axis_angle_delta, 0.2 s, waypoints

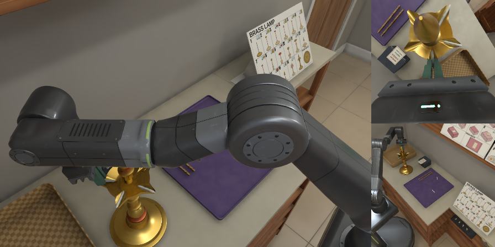R 651 318 257, -14 -15 -98, -73 68 0, 5. Base. Camera 265 489 835, 43 -54 -72, -78 -63 1

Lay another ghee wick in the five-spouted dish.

position: -0.1 -0.1 0.0; rotation: -0.30 -0.09 -0.95 0.3; gripper: 1.5
base: 0.0 0.0 0.0
